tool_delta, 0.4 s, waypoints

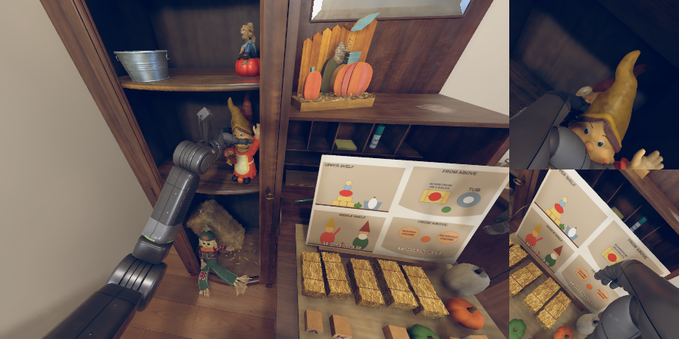R 411 256 115, 0 100 0, -7 0 100, 96, tips 15 -12 123, 21 106 124, 4 106 125, -13 107 122, -28 104 102. L -43 254 539, 81 26 52, 54 0 -84, 70, tips 16 -7 125, 21 -92 127, 4 -92 125, -13 -90 122, -28 -91 108. Base. Camera 541, -1 59 81, 100 1 0

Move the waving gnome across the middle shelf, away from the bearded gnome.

R500501500500500500500 L512499497500500500485t501463494i500514500m500516498r501507500l500501501 B500500500
